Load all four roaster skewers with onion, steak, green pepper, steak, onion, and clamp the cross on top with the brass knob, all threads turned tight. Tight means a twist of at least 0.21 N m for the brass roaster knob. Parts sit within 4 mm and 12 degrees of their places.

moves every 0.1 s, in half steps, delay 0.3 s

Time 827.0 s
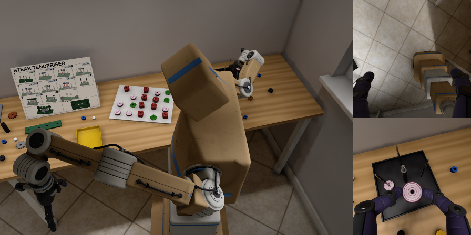C551 R597797590506581559600500491031t500476646i500524647e579749498 L408730345500600500498500600126t500575646i500426647e463667343

R501536498
R501550498
R502562497
R502570497500500500500t500506498i500491498
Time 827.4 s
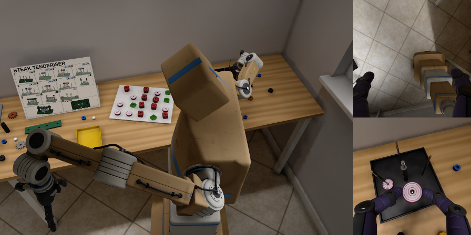C551 R597803589505581559600500491031t500476646i500524647e577752497 L408730345500600500498500600126t500575646i500426647e463667343

R501572498t500507498i500490497
R501568498t500508498i500488497
R502558497t500509497i500487496
R501540498t500510497i500485495
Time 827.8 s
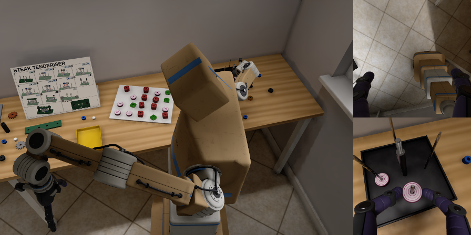C551 R598817589505581558600500491031t500476646i500524647e575755497 L408730345500600500498500600126t500575646i500426647e463667343

R501522498t500505499i500493498
R501508498t500499500i500500501
Rt500498500i500502500
Rt500496500i500504500
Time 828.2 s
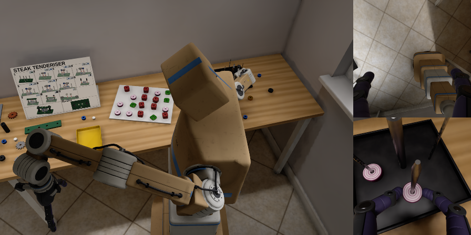C551 R598828589505581558600500491030t500477646i500523646e571758500 L408730345500600500498500600126t500575646i500426647e463667343

Rt500496500
Ri500503500
Ri500503500
hold
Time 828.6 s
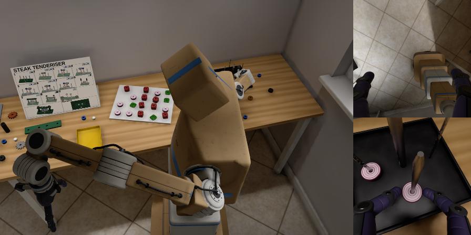C551 R597829589505581559600500491037t500473646i500527647e571758500 L408730345500600500498500600126t500575646i500426647e463667343

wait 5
R502500497
hold
Rt500501500
hold
hold
R502476497
R502450497
R500422500t500499500i500499500
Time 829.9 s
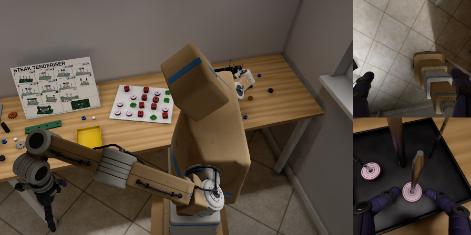C551 R597829589505581559600500491041t500471646i500529647e571758500 L408730345500600500498500600126t500575646i500426647e463667343

R501402498
R503392500
R498390499499498502500t500501500i500499500
R472410491499488502500t500505499i500494499
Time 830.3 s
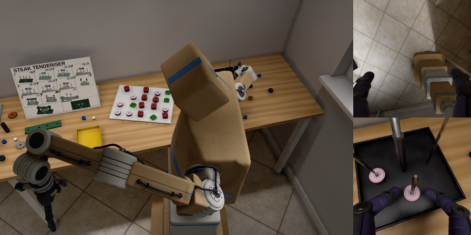C551 R597817589506581559600500491041t500471646i500529647e574755497 L408730345500600500498500600126t500575646i500426647e463667343

R443436480499478502500t500501500i500499500
R419468473497470500500
R404492467496464502500e504500481
R399508466496462502500e509494477
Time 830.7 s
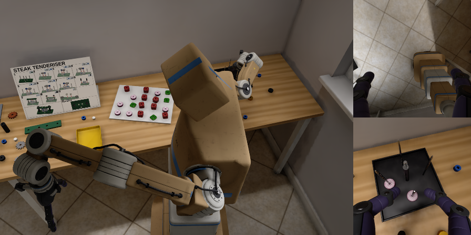C551 R593797588503581559600499496035t500474646i500526646e579750496 L408729345500600500498500600126t500575646i500426647e463667343

R399512466496460502500e510492478
R400514465496460502500e510490482
R400516465496462502500e501498491
R399516466496462502500e494508498
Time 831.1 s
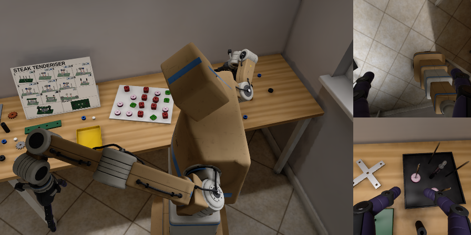C551 R572796581489582556598499521038t500472646i500527647e580750491 L408730345500600500498500600126t500575646i500426647e463667343

R399518466497462500500e499502504
R399518466497462500500e498502510
R399516466497462500500
R399512466497462500500e493502527
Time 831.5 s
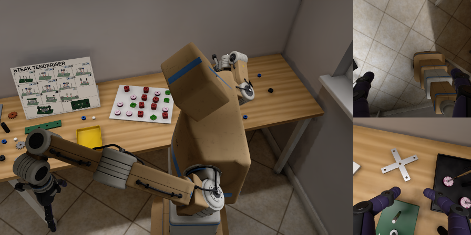C551 R550800574475584549588499547038t500472646i500527647e580750490 L408730345500600500498500600126t500575646i500426647e463667343

R401510467497462500500e498494535
R399508466497462500500
R399504466498462499500
R401500467498462499500e484492562
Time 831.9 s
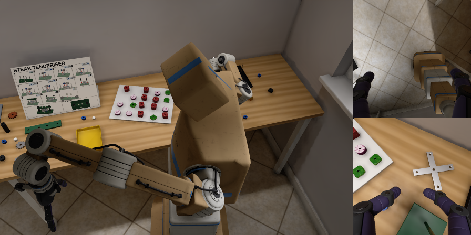C551 R528804567464585538572499569038t500472646i500527647e578751495 L408730345500600500498500600126t500575646i500426647e463667343

R399500466497462498500e477490572
R399500466497464498500e461500573
R398496468498464499500e456494577
R398498468498462499500e452484583
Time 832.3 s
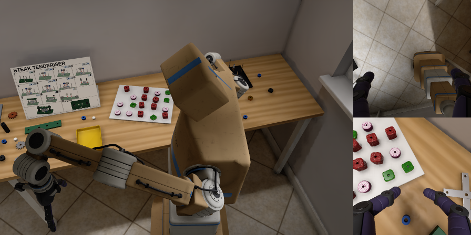C551 R508805560456586528552499585038t500472646i500527647e575751504 L408730345500600500498500600126t500575646i500426647e463667343

R401502467498462499500e438490579
R399504466498462499500
R401506467498464499500e417494569
R405512468500466497500e413490561
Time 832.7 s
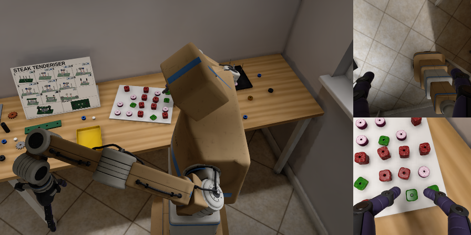C551 R482806552452587512523500597038t500472646i500527647e562749525 L408730345500600500498500600126t500575646i500426647e463667342

R413518471501468498500e415496545
R436526480500476500500
R463530486500486500500
R484518491
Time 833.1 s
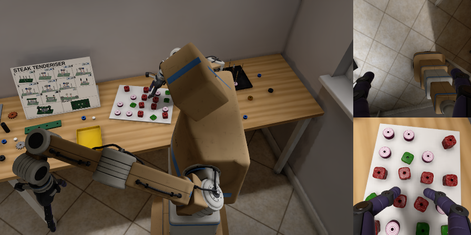C551 R461809545453588499497500600038t500472646i500527647e544748538 L408729345500600500498500600126t500575646i500426647e463666342

R498504496499498502500
hold
hold
R501512496500496500500
